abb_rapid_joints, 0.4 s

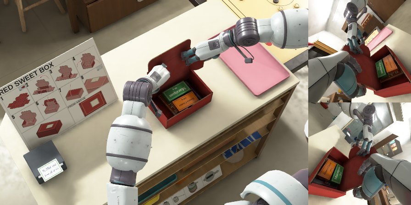R joints 101 50 -89 108 75 -31 -19, 748 -64 183, 41 11 -91, 24 94 22, 48, tips 22 23 153, 30 91 155, 5 92 154. L joints 63 45 -38 109 71 -58 -36, 744 135 185, 41 -10 -91, -28 93 -22, 49, tips 21 -21 153, 30 -91 155, 6 -91 154. Torso joints 487. Base. Camera -32 662 1627, 42 -29 -86, -55 -84 1
T_ROB_R: MoveAbsJ [101.2,50.4,-89.4,107.8,75.4,-31.1,-19.4], vmax, fine, tool0;
T_ROB_R: g_MoveTo 48.1;
T_ROB_R: Set_thumb [22.3,23.0,153.5];
T_ROB_R: Set_index [29.6,90.7,154.5];
T_ROB_R: Set_middle [5.4,92.4,154.5];
T_ROB_L: MoveAbsJ [63.4,44.8,-37.6,108.5,70.8,-58.1,-36.5], vmax, fine, tool0;
T_ROB_L: g_MoveTo 49.3;
T_ROB_L: Set_thumb [21.0,-21.0,153.3];
T_ROB_L: Set_index [29.9,-90.6,154.5];
T_ROB_L: Set_middle [6.2,-90.7,154.3];
Set_torso [487.5];
Set_base [0.0,0.0,0.0];

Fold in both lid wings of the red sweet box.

T_ROB_R: MoveAbsJ [96.0,48.4,-84.7,112.6,48.9,-36.8,6.9], vmax, fine, tool0;
T_ROB_R: g_MoveTo 42.1;
T_ROB_R: Set_thumb [22.3,28.6,152.5];
T_ROB_R: Set_index [29.5,90.9,154.6];
T_ROB_R: Set_middle [5.4,91.5,154.5];
T_ROB_L: MoveAbsJ [60.3,42.7,-37.6,114.3,53.4,-56.6,-20.4], vmax, fine, tool0;
T_ROB_L: g_MoveTo 47.0;
T_ROB_L: Set_thumb [23.0,-23.1,153.3];
T_ROB_L: Set_index [29.8,-90.7,154.5];
T_ROB_L: Set_middle [6.1,-91.2,154.3];
Set_base [0.1,0.0,0.0];
